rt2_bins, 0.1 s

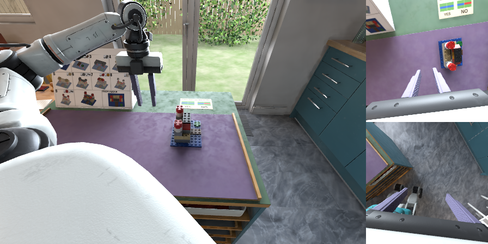R 360 -270 347, 0 0 -100, 0 -100 0, 128. L 348 501 187, 0 0 -100, 71 -70 0, 40. Base. Head 48 41. Camera 126 63 503, 51 56 -66, 74 -67 0

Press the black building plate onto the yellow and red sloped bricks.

1 128 128 128 128 128 128 0 128 128 128 128 128 128 176 128 128 128 128 128
